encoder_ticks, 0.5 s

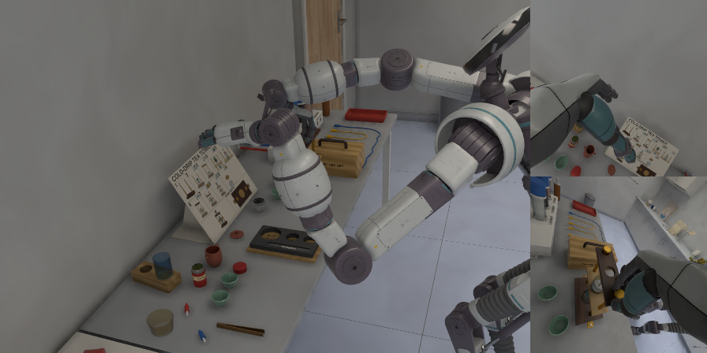R joints 132 -17 -114 42 104 -115 152, 798 183 276, 0 0 -100, -18 -98 0, 19, tips 21 38 153, 33 75 154, 9 79 154. L joints 56 48 42 112 50 -94 67, 618 671 518, 76 -44 -49, -50 -86 -1, 119, tips 21 14 152, 30 -130 154, 6 -130 154. Torso joints 416. Base. Camera -613 1602 1189, 67 -58 -47, -68 -72 -8
3553,1850,745,2522,3227,741,3779,19,21,38,153,33,75,154,9,79,154,2680,2598,2523,3323,2612,978,2810,119,21,14,152,30,-130,154,6,-130,154,416,0,0,2048

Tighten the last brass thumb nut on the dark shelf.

3539,1958,879,2755,2973,800,3559,25,21,35,152,34,79,155,9,83,154,2685,2601,2521,3323,2613,976,2813,119,21,13,152,30,-130,154,6,-130,154,413,0,0,2048
